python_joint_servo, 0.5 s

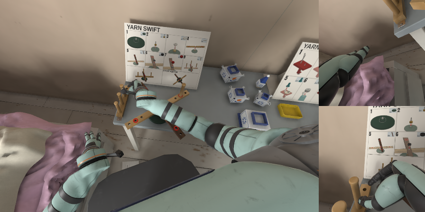R joints 26 13 -37 89 1 -60 123, 553 -30 95, 42 59 -69, 81 -59 0, 17, tips 13 19 105, 13 59 106, 5 37 62. L joints 1 24 -46 124 15 -115 98, 313 164 52, -4 13 -99, -96 -27 1, 25, tips 47 -87 63, 23 -121 81, 4 -129 85. Torso joints 280. Base. Camera 112 -16 671, 45 -20 -87, -33 -94 4
right.servo_j([0.446, 0.219, -0.641, 1.545, 0.010, -1.054, 2.155])
right.gripper.move(0.017)
right.move_thumb(0.013, 0.019, 0.105)
right.move_index(0.013, 0.059, 0.106)
right.move_middle(0.005, 0.037, 0.062)
left.servo_j([0.024, 0.417, -0.801, 2.163, 0.261, -2.011, 1.707])
left.gripper.move(0.025)
left.move_thumb(0.047, -0.087, 0.063)
left.move_index(0.023, -0.121, 0.081)
left.move_middle(0.004, -0.129, 0.085)
torso.move(0.280)
base.move(0.000, 0.000, 0.000)

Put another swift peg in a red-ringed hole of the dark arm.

right.servo_j([0.462, 0.208, -0.649, 1.499, -0.009, -1.027, 2.169])
left.servo_j([0.025, 0.417, -0.800, 2.163, 0.262, -2.011, 1.707])
left.gripper.move(0.024)
